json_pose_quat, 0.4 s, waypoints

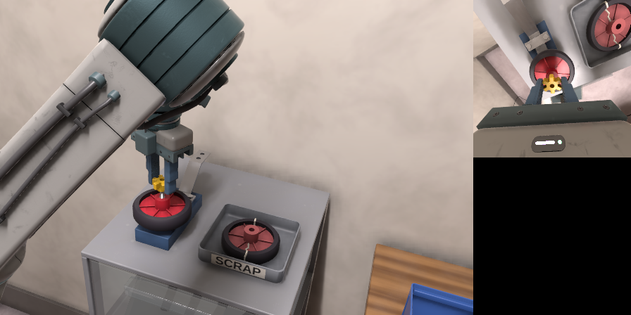R 497 73 998, 0 0 -100, -9 -100 0, 34. Camera -10 -425 1475, 72 48 -51, 59 -81 7
{"arm": {"position": [0.497, 0.073, 0.998], "rotation": [0.001, -0.999, 0.046, 0.002], "gripper": 0.034}}

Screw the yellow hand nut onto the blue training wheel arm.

{"arm": {"position": [0.497, 0.073, 0.988], "gripper": 0.000}}
